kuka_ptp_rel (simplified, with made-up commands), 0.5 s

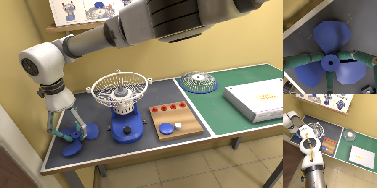R joints 71 -1 -89 31 -102 73 -54, 654 49 18, 1 0 -100, -4 -100 0, 29, tips 0 -20 199, 20 11 199, -18 10 199. Torso joints 420. Base. Camera 182 62 454, 69 -45 -57, -59 -80 -8

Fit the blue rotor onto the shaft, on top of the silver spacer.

PTP_REL {A1 5.64, A2 5.02, A3 0.17, A4 13.06, A5 1.74, A6 6.26, A7 -6.26}
GRIP(15.0)
